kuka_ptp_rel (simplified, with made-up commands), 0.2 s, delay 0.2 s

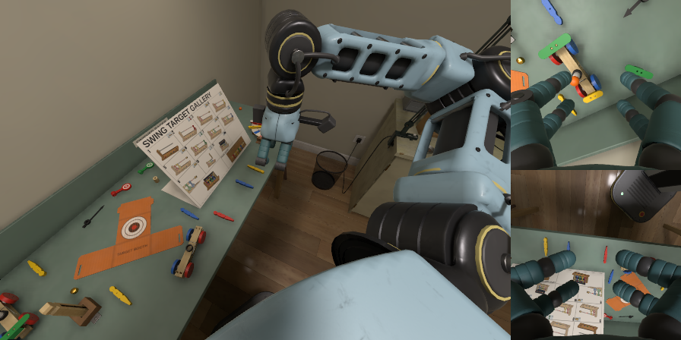R joints 126 70 -101 131 -65 99 112, 334 -232 317, 0 0 -100, -64 77 0, 35, tips 19 -26 110, 19 26 110, -19 26 110, -19 -26 110. L joints 88 82 -94 83 -89 83 91, 438 528 150, 0 -1 -100, -2 100 -1, 51, tips 19 34 131, 19 -34 131, -19 -34 131, -19 34 131. Torso joints 742. Base. Head -32 50. Camera 117 -40 618, 55 -34 -77, -53 -85 0

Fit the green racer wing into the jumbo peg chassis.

R: PTP_REL {A1 0.06, A2 0.10, A3 0.04, A4 0.14, A5 0.05, A6 0.03, A7 0.06}
R: GRIP(35.3)
L: PTP_REL {A1 0.03, A2 0.15, A3 0.02, A4 0.19, A5 -0.02, A6 0.01, A7 0.04}
L: GRIP(51.7)
SET_base({forward 48.2, left -8.0, turn_left 4.34})
